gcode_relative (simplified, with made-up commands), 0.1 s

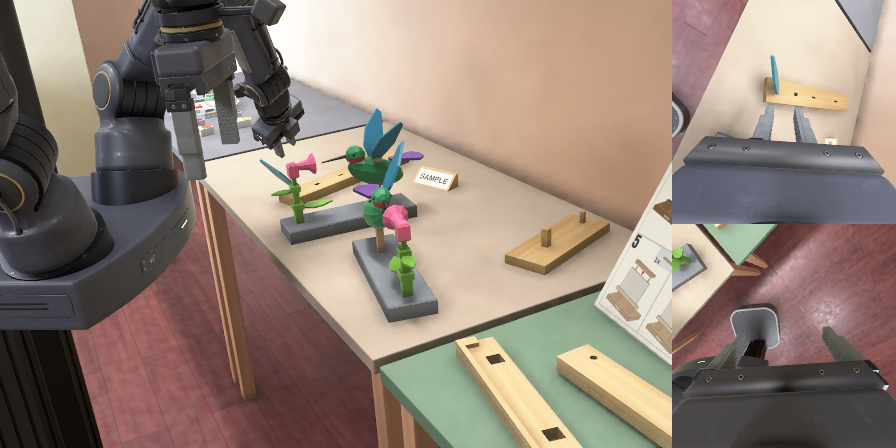R 406 -331 400, 0 0 -100, 0 -100 0, 110. L 273 439 163, -10 63 -77, 56 67 49, 28. Base. Camera 696 -1084 633, -19 90 -39, 98 17 -10

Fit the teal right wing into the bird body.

T1 G91 G1 X0.1 Y-0.5 Z-0.2
T2 G91 G1 X-3.7 Y4.1 Z-10.0 A1.9 B-0.8 C0.7 S27.7
